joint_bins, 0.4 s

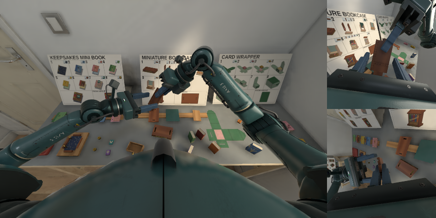R joints 52 20 -43 106 -106 88 43, 446 19 230, 6 65 -76, 39 -71 -58, 5. L joints 26 53 -44 127 -116 25 -7, 431 55 214, 49 -84 -25, -86 -50 0, 66. Torso joints 416. Base. Head 0 50. Camera 107 0 539, 65 0 -76, 0 -100 0

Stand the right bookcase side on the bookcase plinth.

124 134 114 152 91 143 169 1 110 153 155 150 104 156 181 152 128 128 128 128 128 128
